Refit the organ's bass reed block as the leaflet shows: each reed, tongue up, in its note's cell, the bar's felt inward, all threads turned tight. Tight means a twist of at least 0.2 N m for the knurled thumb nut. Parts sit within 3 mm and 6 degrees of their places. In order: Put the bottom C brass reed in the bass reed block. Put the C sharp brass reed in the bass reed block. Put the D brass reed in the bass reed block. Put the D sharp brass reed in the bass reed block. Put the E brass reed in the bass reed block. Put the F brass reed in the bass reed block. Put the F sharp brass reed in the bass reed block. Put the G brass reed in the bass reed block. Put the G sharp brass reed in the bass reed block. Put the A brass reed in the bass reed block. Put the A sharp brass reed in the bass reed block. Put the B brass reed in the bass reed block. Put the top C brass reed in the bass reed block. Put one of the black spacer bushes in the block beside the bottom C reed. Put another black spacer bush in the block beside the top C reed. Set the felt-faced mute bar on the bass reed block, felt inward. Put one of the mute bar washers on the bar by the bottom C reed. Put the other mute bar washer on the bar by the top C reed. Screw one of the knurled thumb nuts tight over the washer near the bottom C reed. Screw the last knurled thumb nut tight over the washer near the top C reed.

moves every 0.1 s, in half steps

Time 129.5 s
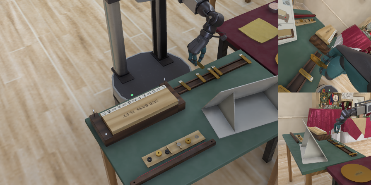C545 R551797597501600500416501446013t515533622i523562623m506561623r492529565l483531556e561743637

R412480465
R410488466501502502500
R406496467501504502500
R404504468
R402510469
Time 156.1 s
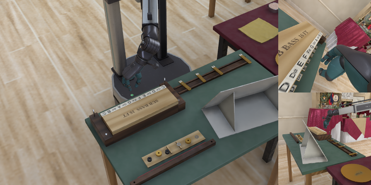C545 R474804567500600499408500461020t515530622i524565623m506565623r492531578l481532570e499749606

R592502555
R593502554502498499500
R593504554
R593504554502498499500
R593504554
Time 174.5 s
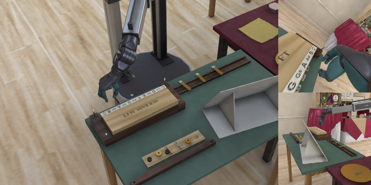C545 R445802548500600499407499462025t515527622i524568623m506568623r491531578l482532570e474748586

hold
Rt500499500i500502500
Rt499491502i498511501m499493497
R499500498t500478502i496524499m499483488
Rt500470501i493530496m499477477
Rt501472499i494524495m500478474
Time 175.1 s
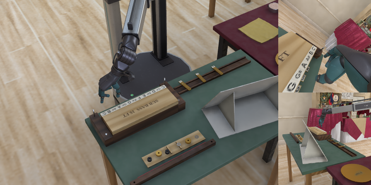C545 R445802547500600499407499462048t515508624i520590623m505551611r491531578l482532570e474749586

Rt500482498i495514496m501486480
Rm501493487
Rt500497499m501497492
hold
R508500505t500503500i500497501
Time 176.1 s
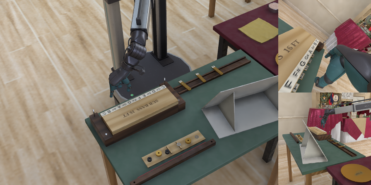C545 R456803555500600499408499461046t515503622i515591622m506537587r491531578l482532570e483749595

R584504558502492499500t500510500i500490501
R584504558502494499500t500508500i500491500
R584506558502494499500t500506500i500491500
R586506557500494500500t500505500i500490500
R586506557502492499500t500505500i500489500
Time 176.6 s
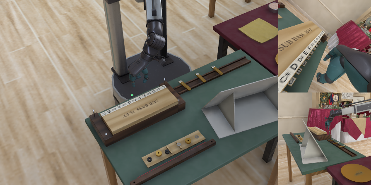C545 R481804573499600499411499455025t515516622i516574623m506537587r491531578l482532570e502749612

R585506555502492499500t500506500i500489500
R587508555502494499500t500508500i500497500
R587508555502494499500t500507500i500497500
R588508550501494497500t500508500i500498500
R591508547501494497500t500505500
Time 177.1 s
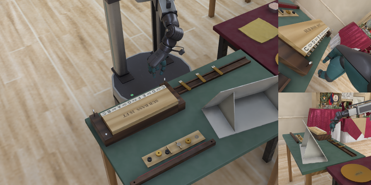C545 R505806589499600499414499449010t515526622i516566623m506537587r491531578l482532570e521750628

R591512542502494499500t500505500
R589518537502494499500t500504498i500495499m500499499r500500499
R583524526502494499500t500501500i499500500r500500499
R574526515502494499500t500501500i500501500r499500500
R559524508r500500501
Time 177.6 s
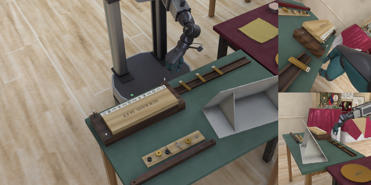C545 R527812597499600500417499445005t515530622i515564622m506536586r491531578l482532570e538754637

R537518503r500500501
R522510500m500501500r500500499
R510504498r500500499
R504502499
hold
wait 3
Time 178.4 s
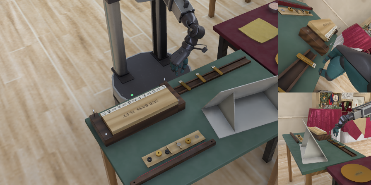C545 R531814597499600500417499445006t515530622i516565622m506537586r491531578l482532570e543756637

R506508487
R513518473499498498500
R520528458499496498500
R524534450500496500500
R520536458500496500500
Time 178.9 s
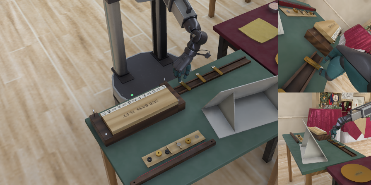C545 R535819589500600500418500443006t515530622i516565622m506537586r491531578l482532570e547761630

R513532473
R506526487
R502518495
R500510500
hold
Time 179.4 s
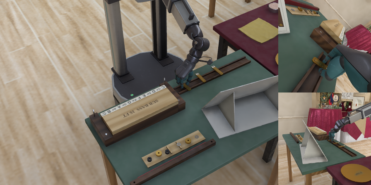C545 R537825586500600500418500442006t515530622i516565622m506537586r491531578l482532570e548767626

hold
R499500498
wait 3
R499500498
hold
hold
Rt500502500i500502500
Rt500505500i500499500
Ri500499500
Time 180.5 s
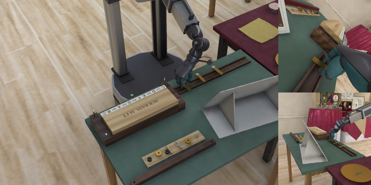C545 R537825586500600500418500442003t515533622i516565623m506537586r491531578l482532570e548767626

Rt500505500i500499500
Rt499500500i500498500
Rt500503499i500499500m500499500
Rt501508497i501492499m500498497r500499497l501500498
Rt502514494i502487497m500498496r500499496l501499496
R499498498i502487497m500498496r500499496l502499496
R499484498t501515494i502485496m500498496r500499496l502499496
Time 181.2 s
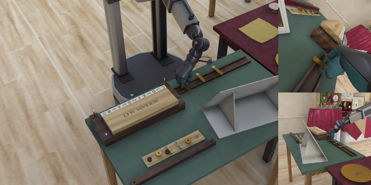C545 R537825586500600500418500442000t516536621i516564622m506535583r491531575l483531567e548767626

R499468498t501514495m500498496r500499496l502500496
R497456499m500499496r500499496l501499496
R494446496m500499496r500499496l501499496
R483444494t502515495m500499496r500499496l500499496
R470444488m500499496r500499496
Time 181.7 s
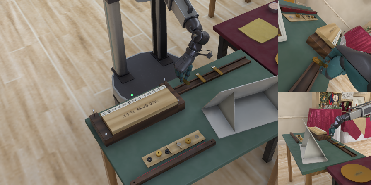C545 R535813585500600500418500442000t515536622i516563622m507533577r492529570l484530560e546756626

R449442479500502500500m500499496r500499496
R432442474m500499496r500500496l500501499
R424448473500504500500
R422458474m500500497r500500497l500501499
R425476477501502502500
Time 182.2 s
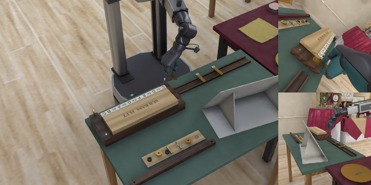C545 R517798579501600500417501444000t515536622i516563622m507532572r492529566l483531557e531744621

R426490479501502502500m500501498r500500497
R421500477500504500500
R411508474
R401512471
R398516468499504503500
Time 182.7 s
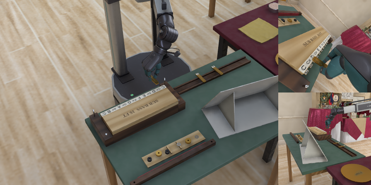C545 R494798572501600501416501446000t515536622i516563622m507533570r492528565l483531556e512744615

R398516468
R396518469500504500500
R396518469500504500500
R398518468499504503500
R399520466499504503500
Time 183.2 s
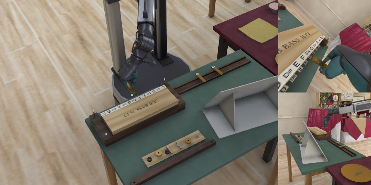C545 R465803564501600501414501449000t515536622i516563622m507533570r492528565l483531556e489748605

R401522465
R412522465498504501500
R423520465
R443518468
R466516472
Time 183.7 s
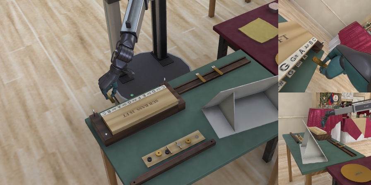C545 R442809555501600500413501451000t515536622i516563622m507533570r492528565l483531556e470753595

R485514478
R499514479
R507512480
R509508484
R507504491
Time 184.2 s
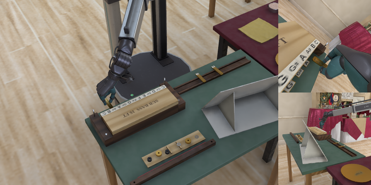C545 R441812550500600500413500451000t515536622i516563622m507533570r492528565l483531556e469757590

hold
R502500499
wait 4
R502500499
hold
hold
hold
R505498496500502500500
R505496492
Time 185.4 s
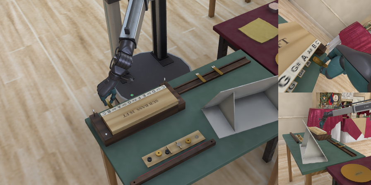C545 R442812549500600500413500451000t515536622i516563622m507533570r492528565l483531556e470757589

R507496489
R507498491498500501500
R507500491
R505500490
R507500489
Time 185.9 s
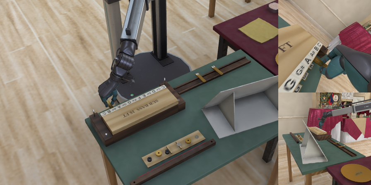C545 R443812546500600499412499452000t515536622i516563622m507533570r492528565l483531556e471757587

R507500491
R507500491
R507498489
R507498489
R507500491
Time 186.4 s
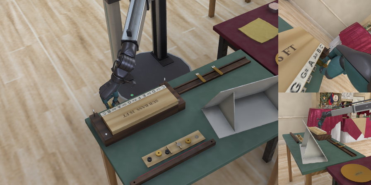C545 R445812544500600499412500452000t515536622i516563622m507533570r492528565l483531556e472757585

R507500491
R507500491
R504500494
R501500497
hold
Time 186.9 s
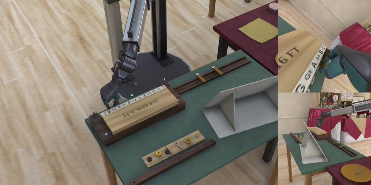C545 R446812542500600499412500452000t515536622i516564622m507533570r492528565l483531556e473757583

hold
Rt501508498i501493499r500500499
Rt500501500i500501500r500499500
Rt500499500r499500500
Rr500500499
Rt500499500i500500499r500501500
Rt500499500i500501500
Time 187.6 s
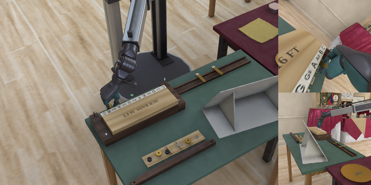C545 R446812542500600499412500452001t515534622i515566623m507533570r492529565l483531557e473757583

Rt500497500i500503500
Rt500498499r500500499
Rt500497500i500502500m500500503r500500502l500500502
Rt500495500i500502500m500500507r500501507l500500506
Rm500502511r500501506l500500510
Ri500501500m500502507l500500505
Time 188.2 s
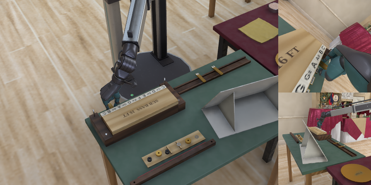C545 R446812542500600499412500452008t515528622i516569623m507533577r492529571l483531562e473757583

R497500508i500499500m500501505r499501503l500500505
R490500519m500501503r499501503l500500504
R481500535m500501503l500500504
R471500554m500501503r500501503
R465500548500506500500m499502504l500501502
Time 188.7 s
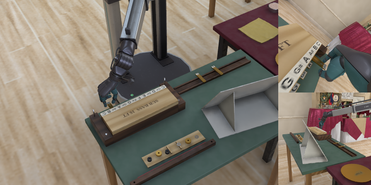C545 R441812550500600499412499452009t515527622i516568623m507535583r491531576l482531568e469757591

R461502521502516499500l500501502
R471504496503518501500r500500501l500501502
R486502486503514501500m500500501l500501502
R500500478
R511498472
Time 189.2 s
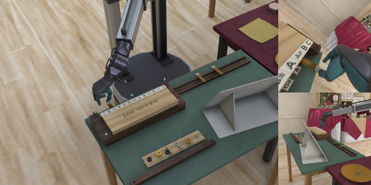C545 R435813551500600500407500462010t515527622i516568623m506536586r491531578l482532570e465757588

R518496468
R521496464
R520498467
R515498473
R513496478
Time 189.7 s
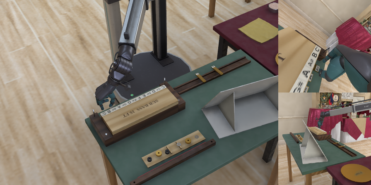C545 R440812542500600500407500462010t515527622i516568623m506536587r491531578l482532570e469757579

R511498483
R508500488
hold
hold
hold
